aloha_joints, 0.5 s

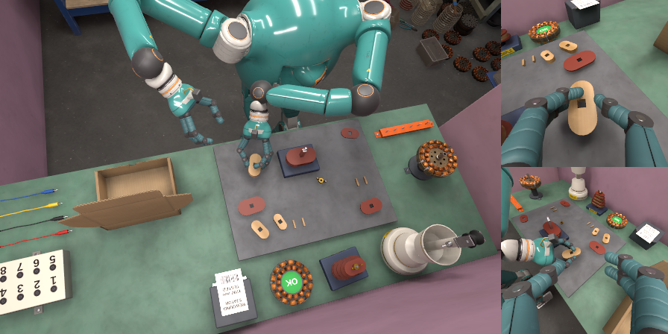R joints 101 144 -72 128 -31 55 -142, 347 -353 262, 54 54 -65, 76 -64 11, 59, tips 0 -39 145, 12 37 147, -12 38 146. L joints 119 3 -86 100 -137 92 7, 403 -231 72, 75 -23 -63, -42 -89 -17, 24, tips 0 22 145, 12 -9 142, -12 -29 147. Torso joints 437. Base. Camera 742 -404 1062, -31 15 -94, 23 97 8
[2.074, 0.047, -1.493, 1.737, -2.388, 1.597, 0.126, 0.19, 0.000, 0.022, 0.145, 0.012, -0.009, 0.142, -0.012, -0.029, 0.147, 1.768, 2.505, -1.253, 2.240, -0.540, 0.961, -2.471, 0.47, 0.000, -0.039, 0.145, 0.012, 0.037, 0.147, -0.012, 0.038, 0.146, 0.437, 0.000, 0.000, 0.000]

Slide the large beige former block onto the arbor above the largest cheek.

[2.090, 0.431, -1.421, 2.093, -2.364, 1.331, -0.148, 0.12, 0.000, 0.021, 0.144, 0.012, -0.017, 0.145, -0.012, -0.016, 0.145, 1.767, 2.505, -1.252, 2.241, -0.540, 0.960, -2.470, 0.47, 0.000, -0.039, 0.145, 0.012, 0.037, 0.147, -0.012, 0.038, 0.147, 0.437, 0.000, 0.000, 0.000]
